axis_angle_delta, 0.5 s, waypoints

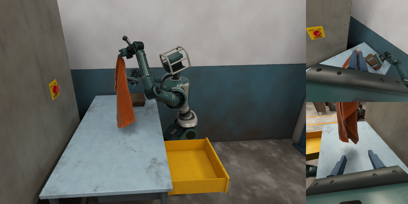R 437 -67 1096, 23 85 -47, 96 -12 25, 66. L 446 211 1437, 66 -64 -38, -69 -73 2, 5. Base. Camera 199 1582 1686, 1 -91 -41, -100 -1 -1

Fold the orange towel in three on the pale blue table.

right position: -1.7 1.5 3.9; rotation: 0.83 0.54 -0.10 15.7
left position: -1.0 0.2 1.1; rotation: -0.09 -0.13 -0.99 12.8; gripper: 0.0
base: 0.0 0.0 0.0
